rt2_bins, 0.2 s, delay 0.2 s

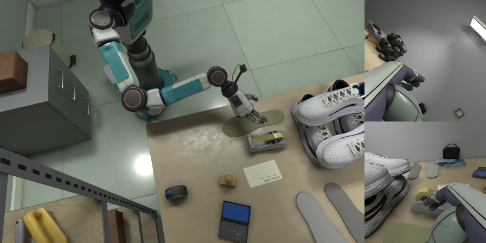R 782 -130 77, 56 46 -68, 67 -75 5, 85, tips 15 -2 122, 24 97 121, 6 97 123, -9 32 78, -19 32 71. L 490 165 390, 23 -96 17, -97 -24 -1, 93, tips 15 10 122, 21 -103 119, 4 -105 123, -13 -106 119, -28 -102 98. Camera 826 -614 937, -29 30 -91, 83 55 -8

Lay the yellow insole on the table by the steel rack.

0 131 128 120 128 128 128 50 128 129 127 128 129 128 128 127 128 128 129 128 128 128 129 128 128 128 128 128 128 0 128 128 128 128 128 128 128 128 128 128 128 128 128 128 128
